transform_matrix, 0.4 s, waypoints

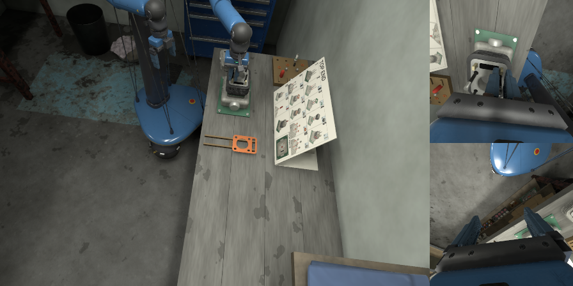R 218 -222 192, 10 0 -99, 0 100 0, 94. L 504 -99 179, 0 0 -100, -86 -51 0, 15. Base. Camera 894 -879 1046, -25 45 -86, 80 59 8
right matrix: -0.995 0.001 0.102 0.218 0.001 1.000 0.000 -0.222 -0.102 0.001 -0.995 0.192; gripper: 0.094
left matrix: 0.511 -0.860 0.002 0.504 -0.860 -0.511 -0.003 -0.099 0.003 0.000 -1.000 0.179; gripper: 0.015
base: 0.000 0.000 0.000

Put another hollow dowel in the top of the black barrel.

right matrix: -0.995 0.001 0.103 0.218 0.001 1.000 0.001 -0.222 -0.103 0.001 -0.995 0.192
left matrix: 0.555 -0.832 -0.015 0.515 -0.832 -0.555 -0.024 -0.074 0.012 0.026 -1.000 0.232; gripper: 0.021
